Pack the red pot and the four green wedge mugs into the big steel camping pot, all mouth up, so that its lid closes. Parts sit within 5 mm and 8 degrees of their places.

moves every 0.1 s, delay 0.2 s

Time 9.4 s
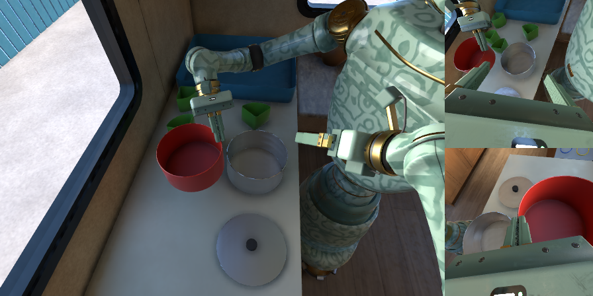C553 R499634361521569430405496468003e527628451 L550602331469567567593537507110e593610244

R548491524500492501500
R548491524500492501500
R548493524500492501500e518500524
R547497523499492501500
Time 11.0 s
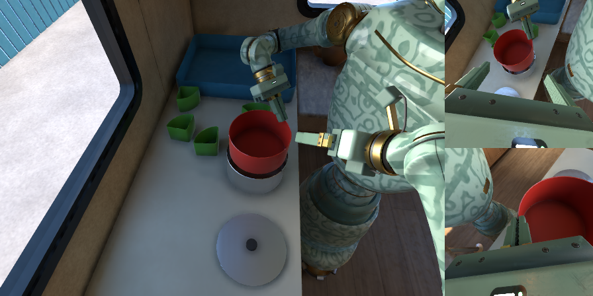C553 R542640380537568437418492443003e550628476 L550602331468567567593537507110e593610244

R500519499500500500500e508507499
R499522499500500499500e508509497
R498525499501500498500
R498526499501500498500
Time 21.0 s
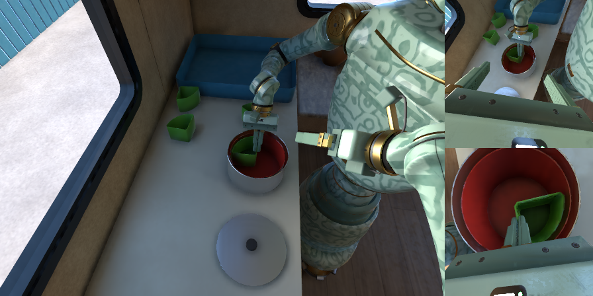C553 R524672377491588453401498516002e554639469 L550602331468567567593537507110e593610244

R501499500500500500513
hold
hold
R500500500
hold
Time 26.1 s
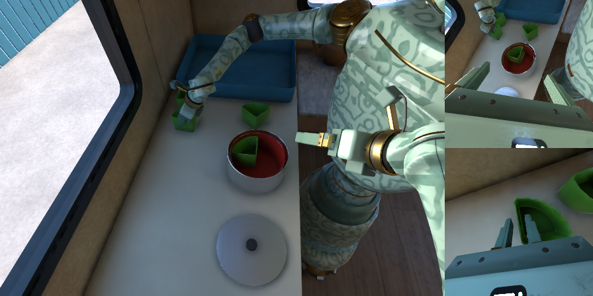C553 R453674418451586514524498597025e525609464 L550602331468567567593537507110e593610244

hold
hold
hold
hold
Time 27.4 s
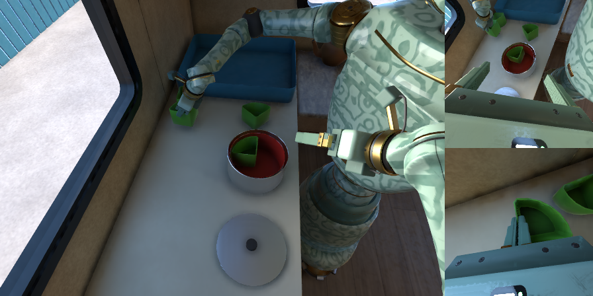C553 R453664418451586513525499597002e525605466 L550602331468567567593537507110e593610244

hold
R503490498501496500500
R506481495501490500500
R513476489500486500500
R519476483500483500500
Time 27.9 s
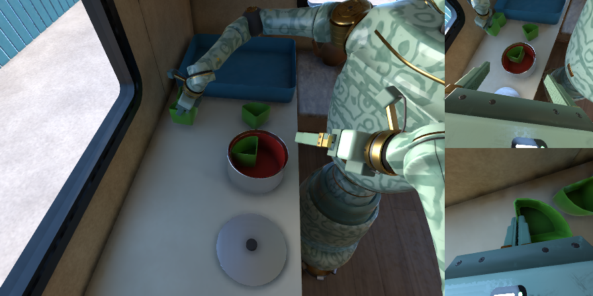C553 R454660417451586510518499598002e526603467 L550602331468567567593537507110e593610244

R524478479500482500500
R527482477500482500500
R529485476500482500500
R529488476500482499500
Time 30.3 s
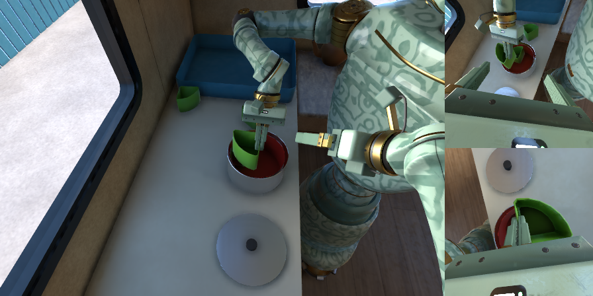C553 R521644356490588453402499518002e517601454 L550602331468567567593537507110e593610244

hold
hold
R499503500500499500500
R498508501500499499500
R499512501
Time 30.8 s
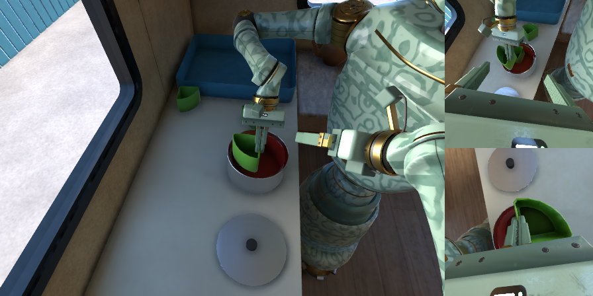C553 R521646357491587452401499516002e518602454 L550602331468567567593537507110e593610244

R500514500
R501515499
R500515500
R500517500
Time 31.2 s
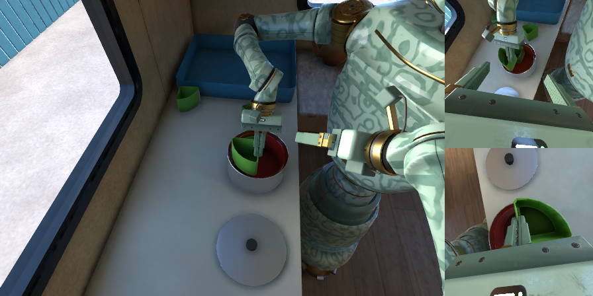C553 R521652357492588452401500516002e519605454 L550602331468567567593537507110e593610244

R499519500e502506501
R499523500500501500500
R498527500500502500500
R499524501
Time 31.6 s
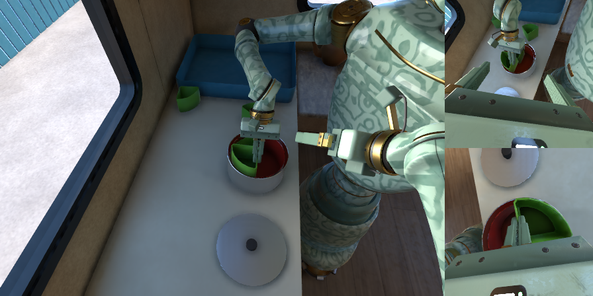C553 R520661357492588452401500516002e520609454 L550602331468567567593537507110e593610244

R499519501
R499515500
R500512500
R501506500
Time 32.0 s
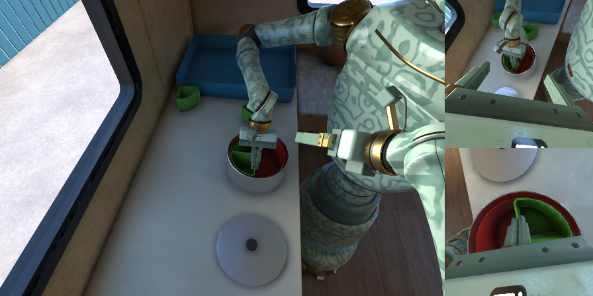C553 R520670357492588453401500517002e522614454 L550602331468567567593537507110e593610244

hold
hold
R500499500
R500499500500500500513
hold
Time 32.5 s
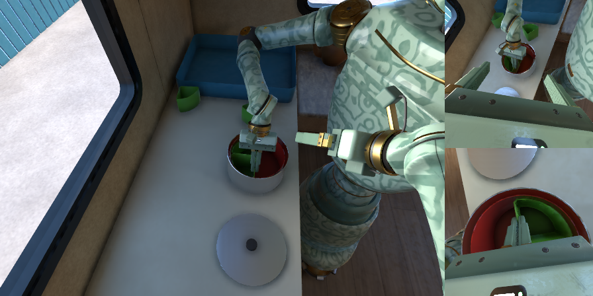C553 R520672357492588453401500517002e522614454 L550602331468567567593537507110e593610244

hold
hold
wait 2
R500487500
R500474502
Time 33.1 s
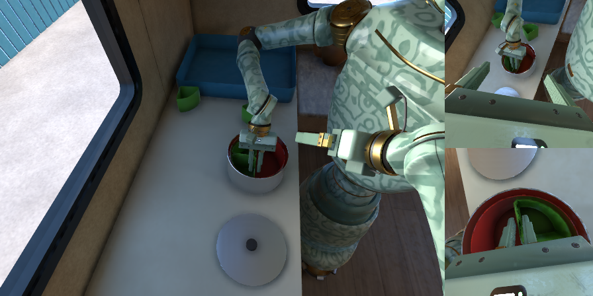C553 R520672357492588453401500517015e522614454 L550602331468567567593537507110e593610244

R501469507502497501500
R501472515504493502500
R501480529507488502500
R501488542509485502504
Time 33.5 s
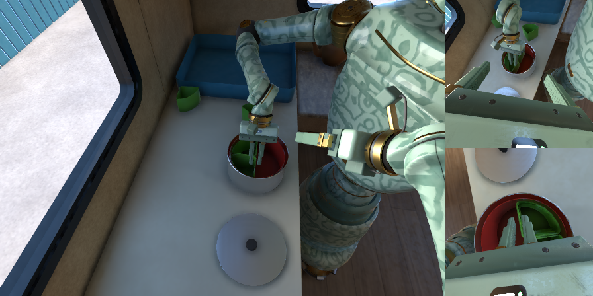C553 R520660360492589455401498513015e521607457 L550602331468567567593537507110e593610244

R500493548510484503500
R500496548510483503500
R500497548510483503500
R500497549511483503504
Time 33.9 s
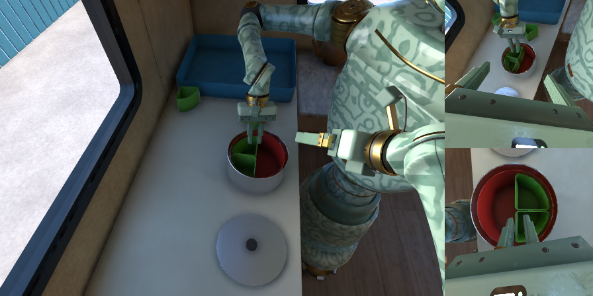C553 R520656379498594466401494489019e526598469 L550602331468567567593537507110e593610244

R499496549511484503500
R499496549510484502500
R499499549510483502500
R499503548511483503503
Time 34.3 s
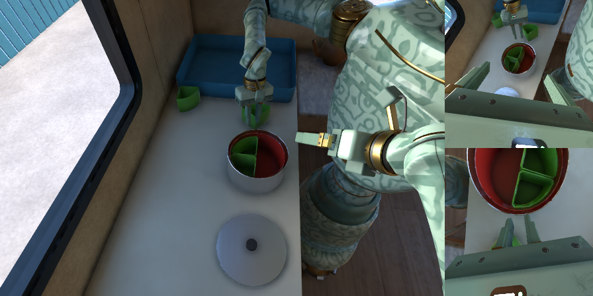C553 R521654400501598480407494465023e536592480 L550602331468567567593537507110e593610244

R498512544511484503500
R498521537510485503500
R499524524508487502500
R500521512506491502500
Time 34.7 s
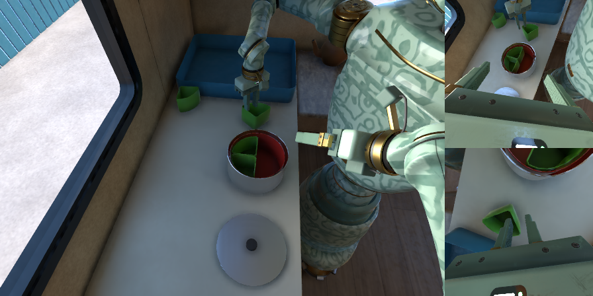C553 R521659419500600495418498442026e545590487 L550602331468567567593537507110e593610244

R500512504
R500504501501499500500
hold
hold
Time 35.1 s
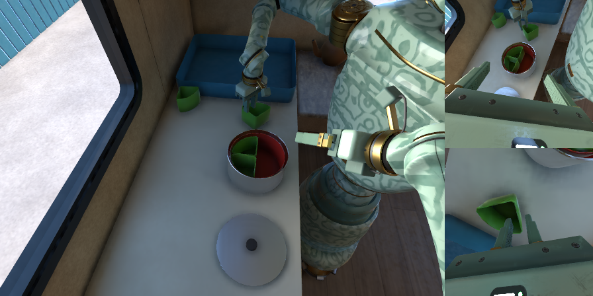C553 R521665422500600501423500436026e544591487 L550602331468567567593537507110e593610244

R500507501501500502500
R499516503
R500520503
R501519501
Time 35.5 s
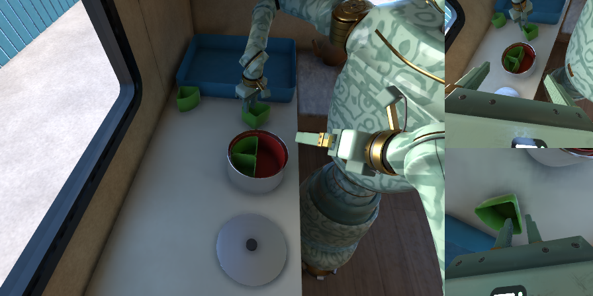C553 R521669423498600502424500435026e544592486 L550602331468567567593537507110e593610244

R501515500500500501500
R500509500
R500505500
R500502500
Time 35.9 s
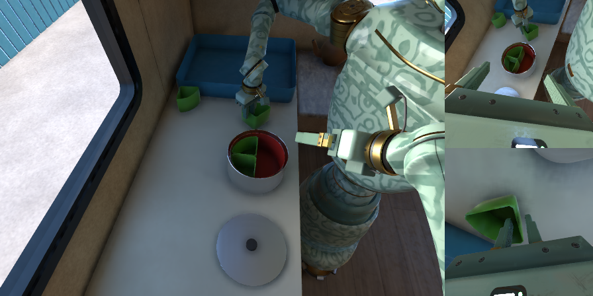C553 R521675423497600502424499435026e543594486 L550602331468567567593537507110e593610244

hold
hold
R501500500500500500474
hold
hold
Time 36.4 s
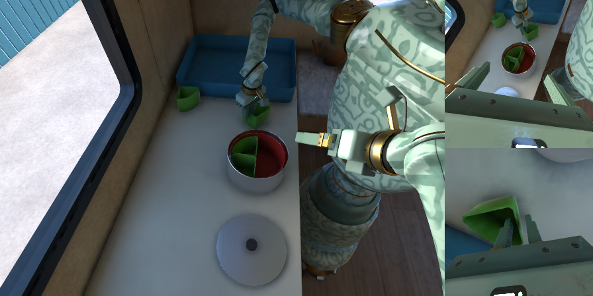C553 R521676423497600502424499435026e543595485 L550602331468567567593537507110e593610244

hold
R500497500
R500492500
R500486500
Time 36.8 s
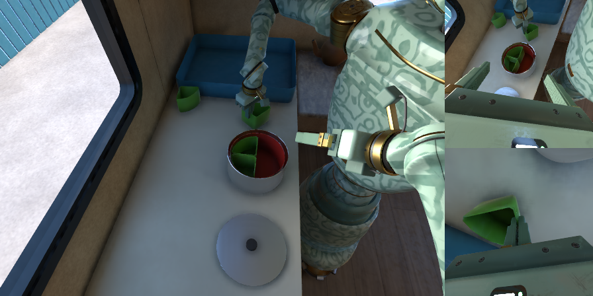C553 R521676423497600502424500435002e543595485 L550602331468567567593537507110e593610244

R501482501
R501481501
R500484500
R500489500
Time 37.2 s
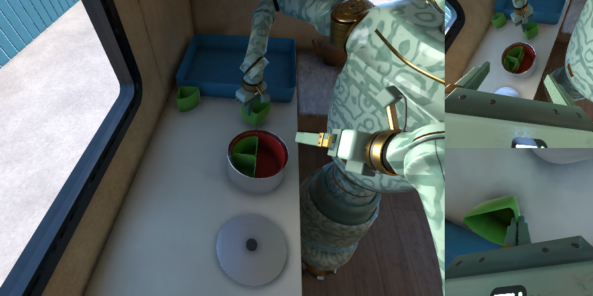C553 R521670423497600502424499436002e545592487 L550602331468567567593537507110e593610244

hold
hold
hold
hold
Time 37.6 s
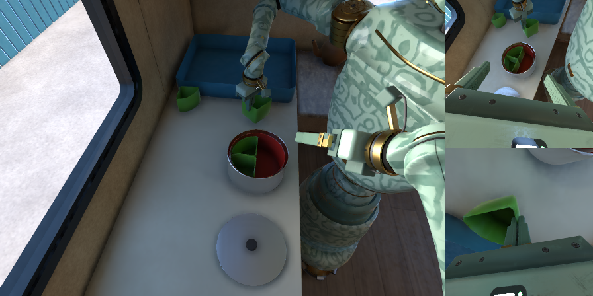C553 R521666423497600502423499436002e545592487 L550602331468567567593537507110e593610244

R500494500500504500500
R500488500500510500500
R501483500500515500500
R501481499500517500500
R501480498500518500500
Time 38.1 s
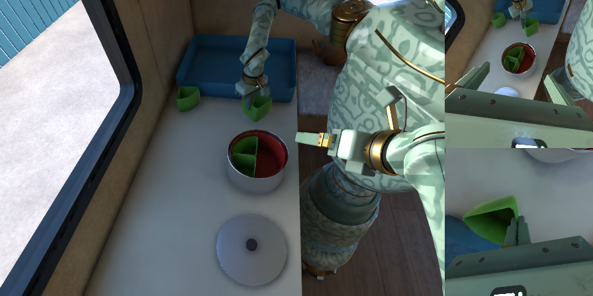C553 R521663423497600502417499444002e546591488 L550602331468567567593537507110e593610244

R501480497500519500500
R502480496500519500500
R502480495500518500500
R503481493500518500500
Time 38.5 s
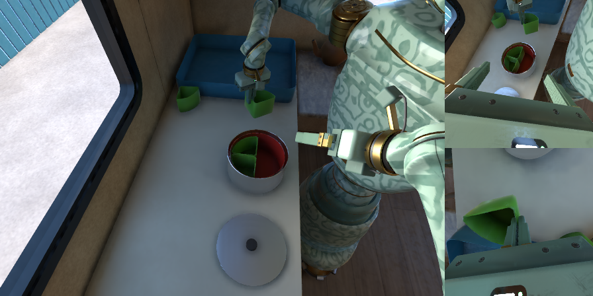C553 R521654422498600502405499469002e545589488 L550602331468567567593537507110e593610244

R503482490500519500500e490495493
R503484488500519500500e488494492
R504485487500519499500
R505488485500519499500
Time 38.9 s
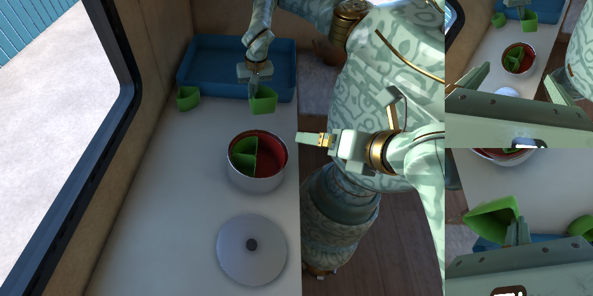C553 R522646418498600502400498497002e542587485 L550602331468567567593537507110e593610244

R505490483500519500500
R505493481500518500500
R505496480500518500500
R506498480500519500500
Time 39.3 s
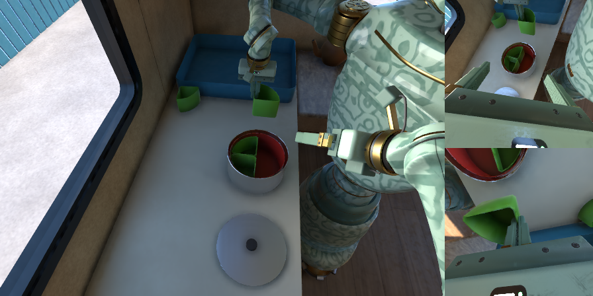C553 R523641411499600503403499525002e534587479 L550602331468567567593537507110e593610244

R506499481500519500500
R505499481500519500500
R505499480500519500500
R506499480499519500500
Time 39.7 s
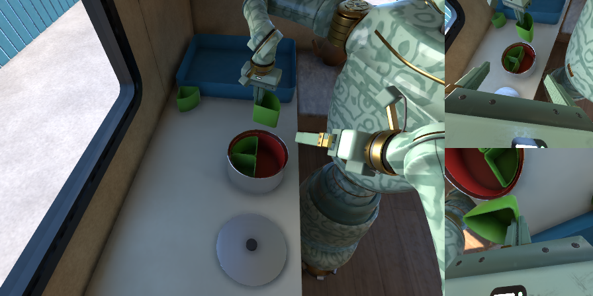C553 R525641402500600503414498551002e527588471 L550602331468567567593537507110e593610244

R506499480499519500500
R505499481500519500500
R505499480500519500500
R506500480499519500500
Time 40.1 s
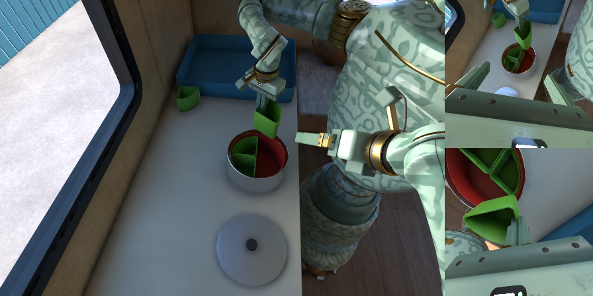C553 R527640393501600502433499574002e520591462 L550602331468567567593537507110e593610244

R506499480499518500500
R505499480500518500500
R505500480500519500500
R505500480499519501500
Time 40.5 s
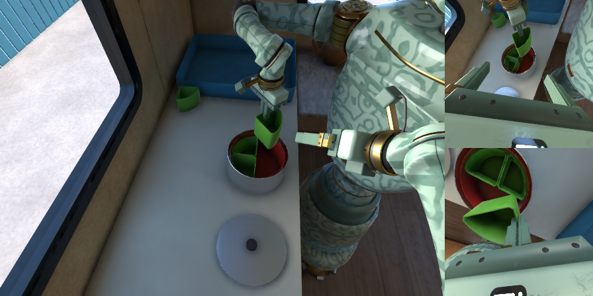C553 R529640384501600502456499590002e516594452 L550602331468567567593537507110e593610244

R506500481499519500500
R506502481500519500500
R505504481500519500500
R505506482500518500500
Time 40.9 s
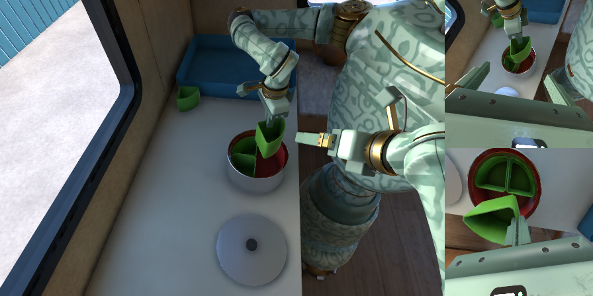C553 R531641376501600501484499599002e513597442 L550602331468567567593537507110e593610244

R504508484499517500500
R503509490499514500500
R502508495500510500500
R501505498500505500500
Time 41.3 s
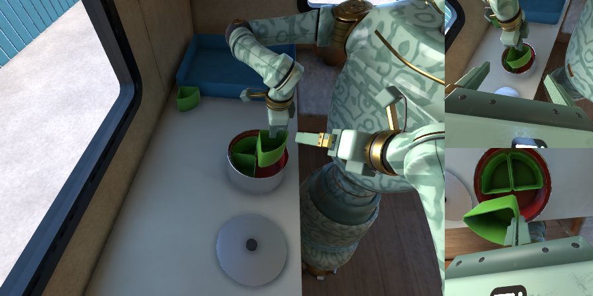C553 R532644368501600501510499599002e512602435 L550602331468567567593537507110e593610244

hold
hold
hold
R501503499
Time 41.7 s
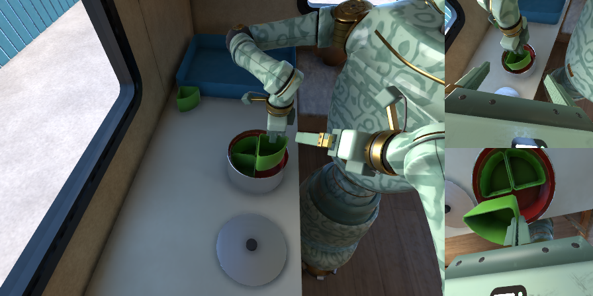C553 R533646367501600501517499599002e512603435 L550602331468567567593537507110e593610244

R502507498499499500500
R502510498
R501513499
R501515500
R501516500
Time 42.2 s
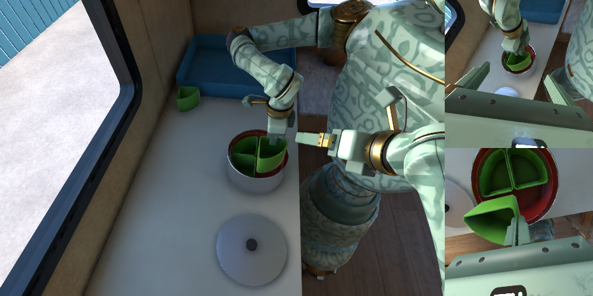C553 R533650367501600500516500599002e513606435 L550602331468567567593537507110e593610244

R500516500
R500517500
R501521499
R502526498500501500500
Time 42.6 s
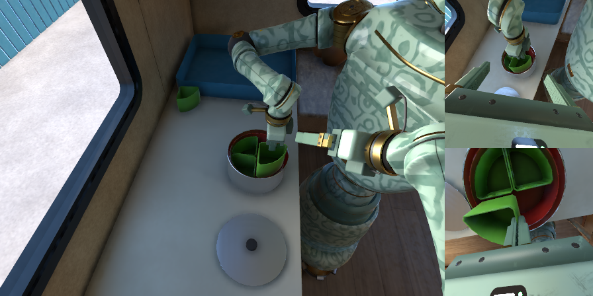C553 R533657367501600500516500599002e514610436 L550602331468567567593537507110e593610244

R502528498
R502525499499501500500
R502518499e503505501
R501511499500501500500e499498499
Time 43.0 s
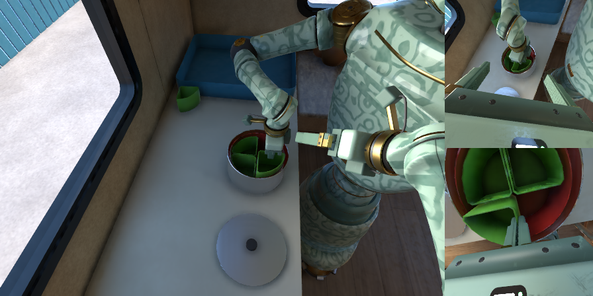C553 R534669366502600500517499599002e516617436 L550602331468567567593537507110e593610244

R499506499
R498504499
hold
R500500500
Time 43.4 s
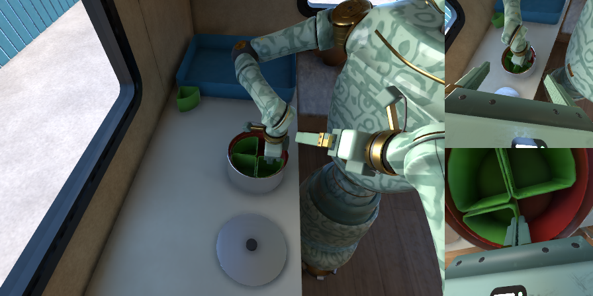C553 R533673366502600500518500598002e516617436 L550602331468567567593537507110e593610244

hold
hold
R500500500500500500513
hold
hold
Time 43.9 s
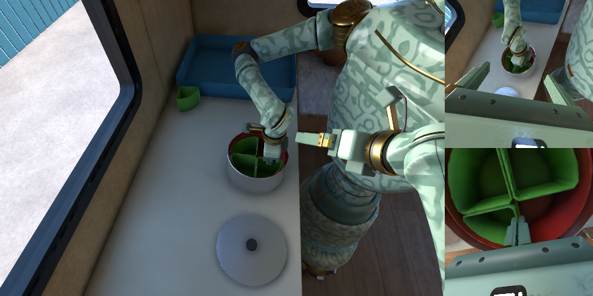C553 R533674366502600500518500598004e516617435 L550602331468567567593537507110e593610244

hold
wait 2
R501486501
R500473501
R498470503500502500500
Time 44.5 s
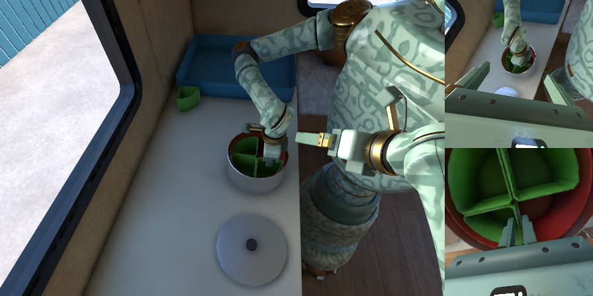C553 R533672366502600500518500598015e516616435 L550602331468567567593537507110e593610244

R494473507500506500500
R487481515500512500500
R480488523501516500500
R477493526501518500500
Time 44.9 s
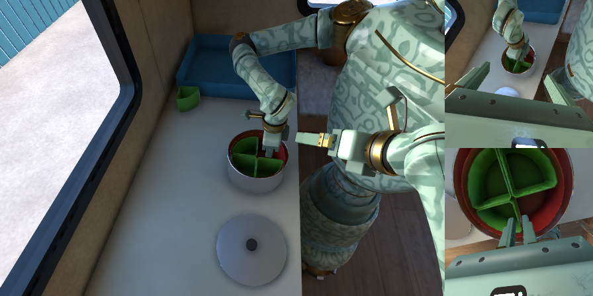C553 R530660369501600499527500596015e515610439 L550602331468567567593537507110e593610244

R476494526500519500503
R476496526500519500500
R476497527501519500500
R476497527501519501500
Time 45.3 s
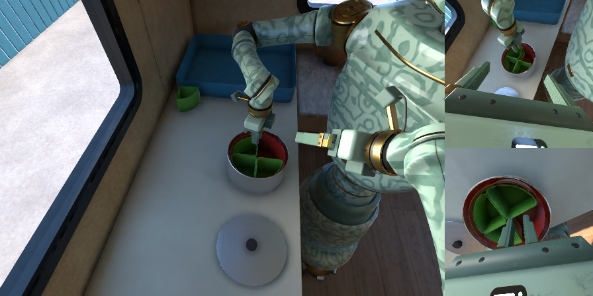C553 R520658381501600499553500585018e519607453 L550602331468567567593537507110e593610244

R476497526501519501500
R476497526500519500500
R475497527500519500503
R476497527501519500500
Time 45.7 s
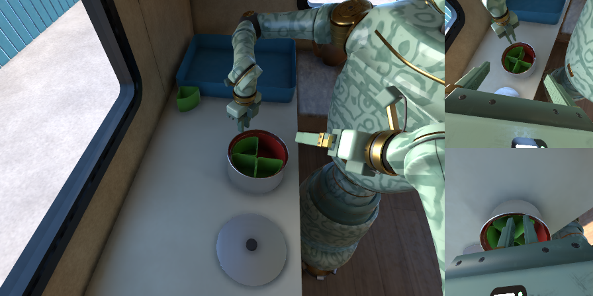C553 R510657393501600499575500566018e524605463 L550602331468567567593537507110e593610244

R476498526501519500500
R476498526500519501500
R476497526500519501500
R475497527500519500500
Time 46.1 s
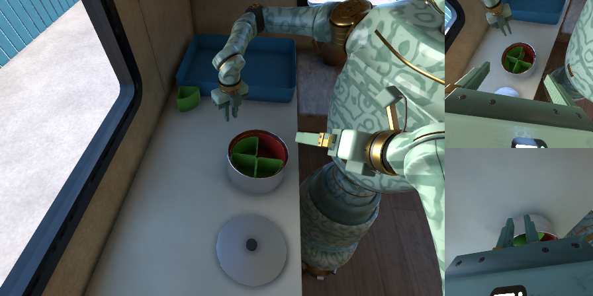C553 R499656405501600500591500542021e528603471 L550602331468567567593537507110e593610244

R476498526501519500503
R476497526501519500500
R476497526500519501504
R475497527500519501500
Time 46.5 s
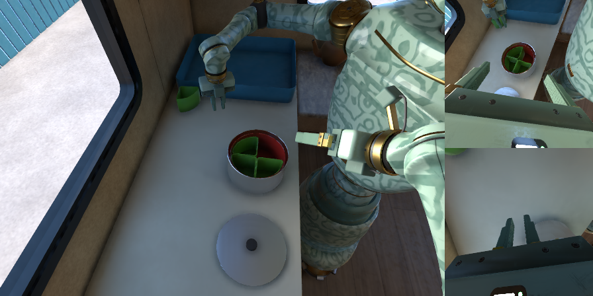C553 R489655417501600500599499514024e532601475 L550602331468567567593537507110e593610244

R475497527501519500500
R476497526501519500500
R476498526500519501500
R475499526500519501500
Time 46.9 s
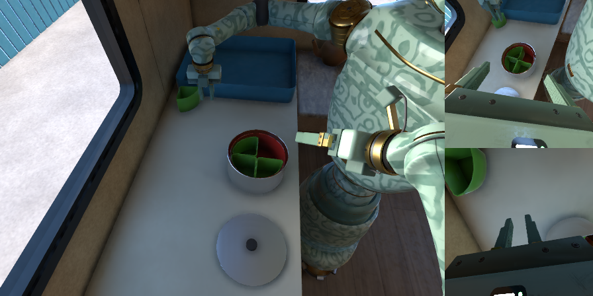C553 R479653429500600500599500485025e533600476 L550602331468567567593537507110e593610244

R475500527500518500503
R476500526501518500500
R476502526501519501500
R476505526500519501500
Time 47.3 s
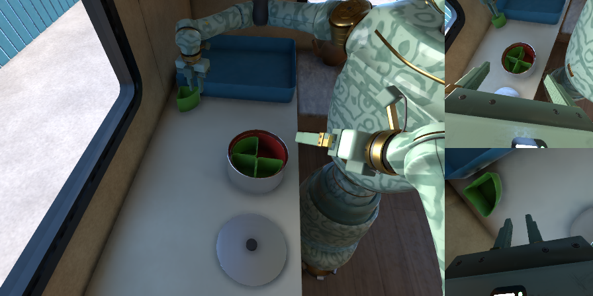C553 R468653441500600500591500458028e532600475 L550602331468567567593537507110e593610244

R476508525500519501500
R478514522501519500500
R482518519501518500500
R488519512501514501500
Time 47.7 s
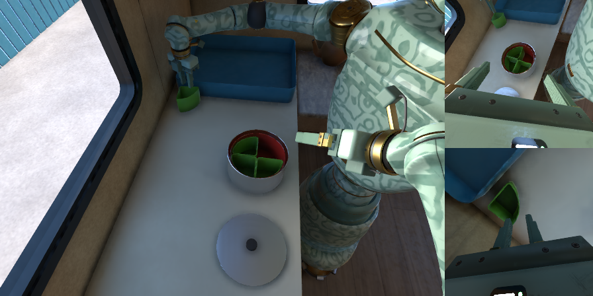C553 R459657452500600501575500434028e528602471 L550602331468567567593537507110e593610244

R495516506500510501500
R499510501500505501500
R500503500
R500500500500500500500
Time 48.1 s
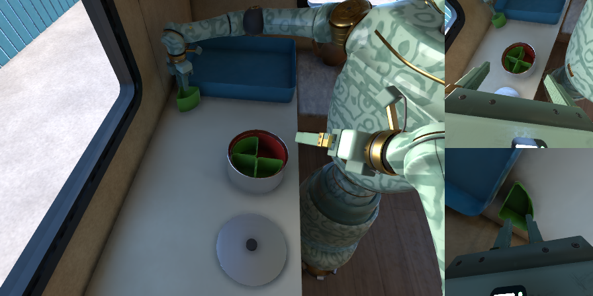C553 R456664456499600501563501423028e527605468 L550602331468567567593537507110e593610244

hold
hold
R503510503501500501500
R505520506
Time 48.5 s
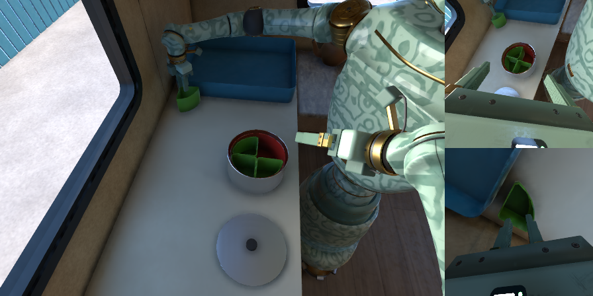C553 R455664456499600501563501423028e527605468 L550602331468567567593537507110e593610244

R504522505
R501517502500500500525
R501510500
hold
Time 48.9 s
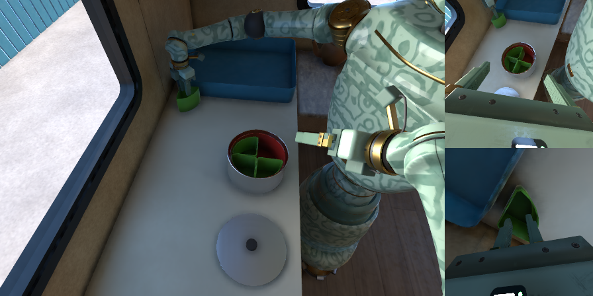C553 R457673458499600502563502423046e528608468 L550602331468567567593537507110e593610244

hold
R500501500
R501496500
R501490500
R500484500
